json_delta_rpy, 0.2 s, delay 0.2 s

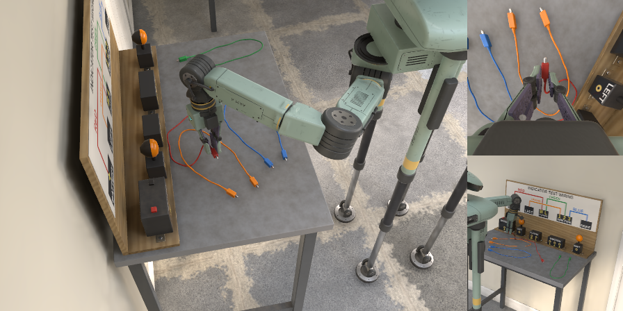R 709 101 930, -5 13 -99, 96 29 -1, 12. Base. Camera 763 974 1963, -8 -62 -78, -98 17 -3

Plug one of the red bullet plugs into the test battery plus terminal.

{"arm": {"position": {"x": 18.3, "y": 31.8, "z": -0.4}, "rotation": {"roll": 0.2, "pitch": 0.0, "yaw": -23.2}, "grip": 0.00}}
